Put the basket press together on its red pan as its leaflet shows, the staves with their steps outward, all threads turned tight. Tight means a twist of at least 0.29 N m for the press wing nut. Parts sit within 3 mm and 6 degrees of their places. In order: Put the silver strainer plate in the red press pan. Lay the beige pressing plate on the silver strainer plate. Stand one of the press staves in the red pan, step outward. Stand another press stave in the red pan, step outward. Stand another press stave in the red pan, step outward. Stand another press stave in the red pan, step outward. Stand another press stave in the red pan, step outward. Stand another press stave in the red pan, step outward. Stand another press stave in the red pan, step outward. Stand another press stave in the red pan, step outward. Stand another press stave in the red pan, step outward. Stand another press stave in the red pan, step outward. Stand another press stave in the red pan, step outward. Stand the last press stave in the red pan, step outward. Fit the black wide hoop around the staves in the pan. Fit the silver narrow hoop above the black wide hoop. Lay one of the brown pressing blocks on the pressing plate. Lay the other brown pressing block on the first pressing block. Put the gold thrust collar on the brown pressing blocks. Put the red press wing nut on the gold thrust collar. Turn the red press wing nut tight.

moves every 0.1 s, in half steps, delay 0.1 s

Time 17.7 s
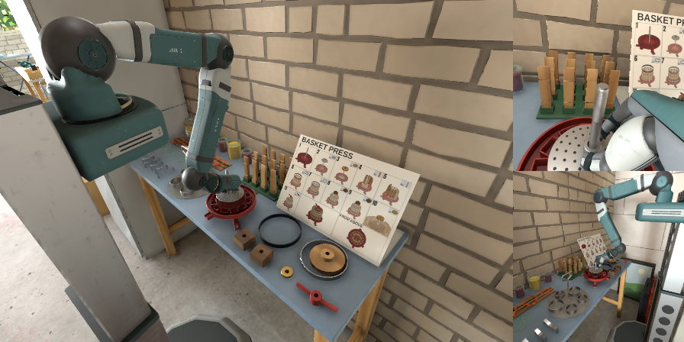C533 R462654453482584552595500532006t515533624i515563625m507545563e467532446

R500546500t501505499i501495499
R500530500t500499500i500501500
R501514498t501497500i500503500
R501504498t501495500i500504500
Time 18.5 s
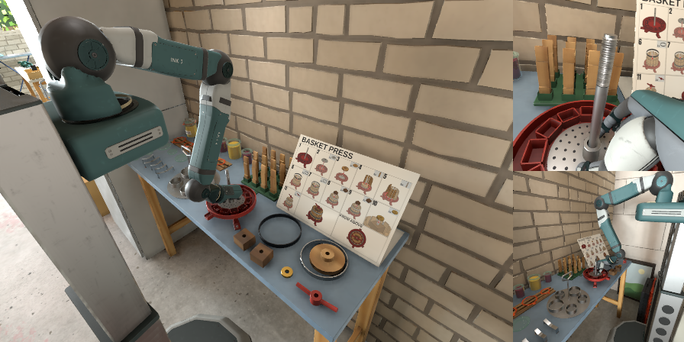C533 R462661453483584552595500531024t515520624i515575626m507544568e467539445

R501494498t500494500i500505500m500499505
R504478486500504500500t500492500i500507500m500499504
R510460474500508500500
R521448459500514500500
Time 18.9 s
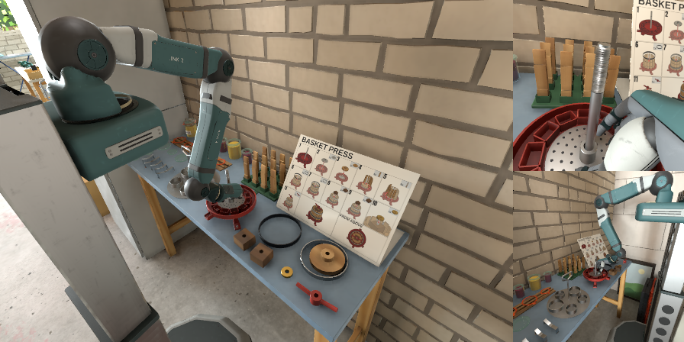C533 R463657450484584552596500529034t515513624i515581626m507543574e469536444

R536450448500520500500
R564470437500532500500
R588494426500540500500
R601510423500544500500
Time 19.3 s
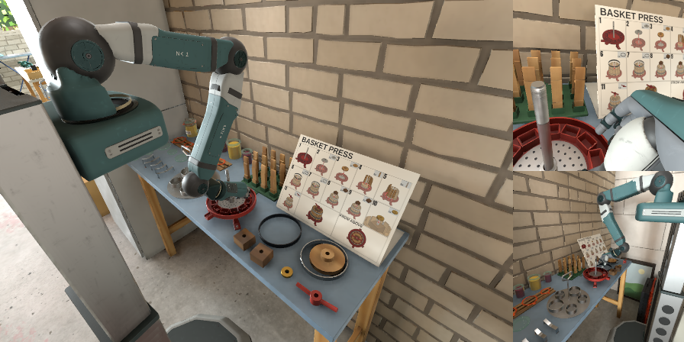C533 R475650438495584554600500509035t515512624i515581626m507543574e482531433

R604514420500544500500
R606512421498542499500
R607510419498540499500
R608508417498538499500
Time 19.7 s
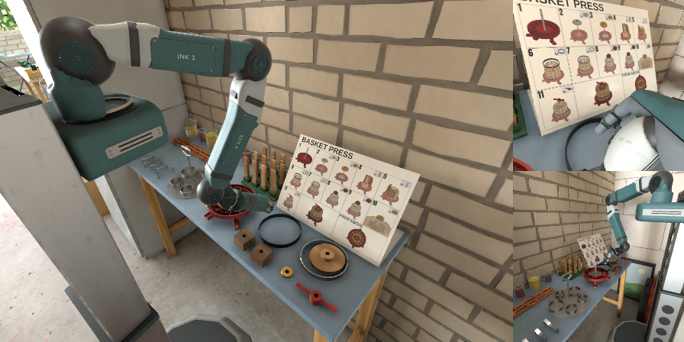C533 R496652423511584553598501480035t515512624i515581626m507543574e495530413

R609508413498536499500
R611506414498532499500
R611504414498530499500
R611500414498528499500
